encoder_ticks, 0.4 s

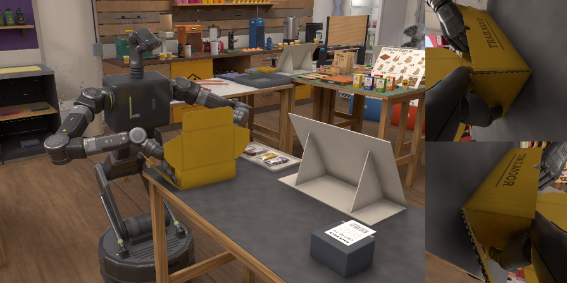R joints 70 42 -71 114 38 -49 -24, 559 -67 27, 74 -9 -66, 9 100 -3, 0, tips 12 38 124, 22 51 126, 4 51 124, -12 54 120, -28 49 109. L joints 61 52 -53 106 80 -49 -67, 564 159 31, 65 -7 -76, 9 100 -1, 6, tips 12 -40 123, 21 -61 124, 4 -61 125, -12 -62 122, -27 -62 109. Torso joints 187. Base. Camera 1794 -678 643, -80 50 -32, 53 84 -2
2840,2521,1241,3347,2475,1494,1771,0,12,38,124,22,51,126,4,51,124,-12,54,120,-28,49,109,2746,2638,1444,3252,2962,1494,1283,6,12,-40,123,21,-61,124,4,-61,125,-12,-62,122,-27,-62,109,187,0,0,2048

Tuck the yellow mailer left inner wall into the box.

2835,2520,1239,3344,2462,1500,1769,0,16,59,116,20,36,120,5,47,122,-12,55,121,-28,49,109,2719,2637,1440,3251,2944,1531,1263,0,15,-61,114,21,-54,122,4,-55,122,-12,-59,121,-27,-62,109,186,0,0,2048
